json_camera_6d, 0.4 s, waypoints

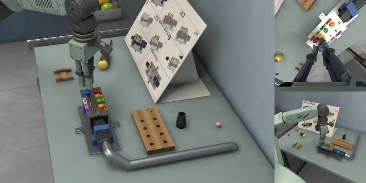R -146 -33 1352, 0 80 60, -50 52 -69, 13. Camera 905, 0 -80 -60
{"arm": {"position": [-0.146, -0.033, 1.352], "rotation": [0.869, 0.301, -0.393, -0.495, 0.522, -0.694], "gripper": 0.013}}

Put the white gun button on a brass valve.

{"arm": {"position": [-0.146, -0.017, 1.339], "rotation": [0.865, 0.300, -0.402, -0.502, 0.515, -0.695], "gripper": 0.000}}
